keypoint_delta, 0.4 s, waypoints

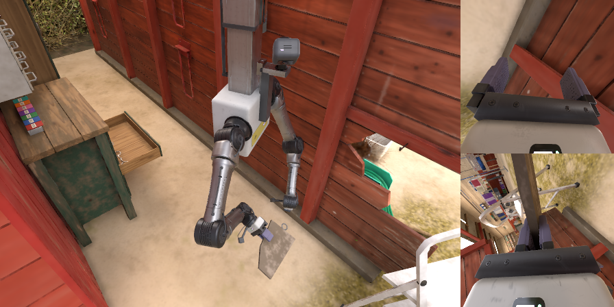R 162 1199 737, 72 48 -50, -39 88 28, 11. L 347 1428 1136, 17 75 64, 27 -66 70, 94. Base. Camera 1830, -1 67 74, 100 2 0

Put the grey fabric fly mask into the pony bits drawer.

R500500500495509503504490497 L500500500 B500500428
